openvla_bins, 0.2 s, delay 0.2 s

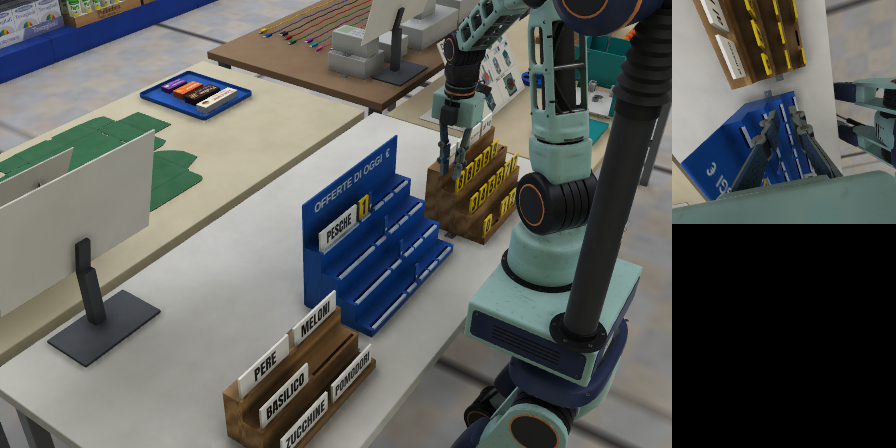R 257 -125 1637, -1 82 57, 83 33 -46, 19. Base. Camera 1049, 1 -82 -57

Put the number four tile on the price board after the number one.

151 129 153 128 128 128 35 128 128 128
